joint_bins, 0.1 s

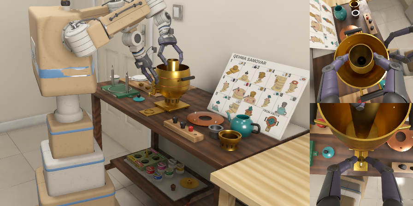R joints 118 -1 -110 118 -68 -14 -75, 392 -46 936, 47 11 -88, 23 -97 0, 17, tips 0 -17 146, 0 17 146. L joints 102 3 -90 49 -66 33 144, 500 -18 1009, -2 -62 -79, -100 4 0, 51, tips 0 33 146, 0 -35 147. Torso joints 468. Base. Camera -199 -1478 1392, 36 87 -34, 92 -38 1

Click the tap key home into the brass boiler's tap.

127 128 127 128 128 127 128 4 128 129 128 128 127 127 128 128 128 128 128 128 128 73 128 125 127 128 131 126 128 128 128 128
